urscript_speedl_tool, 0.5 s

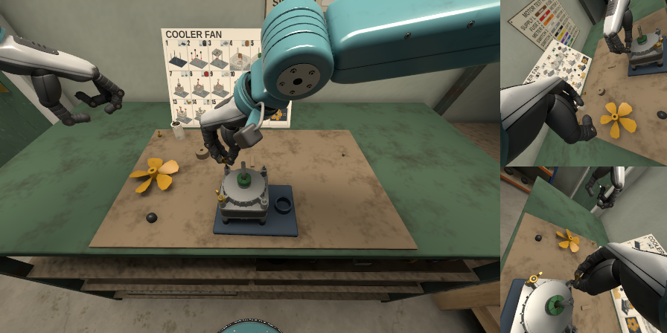R -47 257 256, 1 100 0, -82 1 58, 3, tips 15 37 125, 24 56 125, 6 55 125. L -284 197 299, 0 100 0, -71 0 -70, 13, tips 17 -27 106, 17 -67 107, 6 -43 75. Base. Head 0 48. Camera 399, 0 74 67, 100 0 0

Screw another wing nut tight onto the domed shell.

speedl(in_tool([0.001, -0.002, 0.016, 0.00, 0.00, 0.00]), a=5) # right
rq_move(255) # right
set_thumb([0.000, 0.000, 0.000]) # right
set_index([0.000, 0.000, 0.000]) # right
set_middle([0.000, 0.000, 0.000]) # right
speedl(in_tool([0.000, 0.000, 0.000, 0.00, 0.00, 0.00]), a=5) # left
rq_move(221) # left
set_thumb([0.000, 0.000, 0.000]) # left
set_index([0.000, 0.000, 0.000]) # left
set_middle([0.000, 0.000, 0.000]) # left
set_base([0.000, 0.000, 0.000])
set_head([0.00, 0.00])
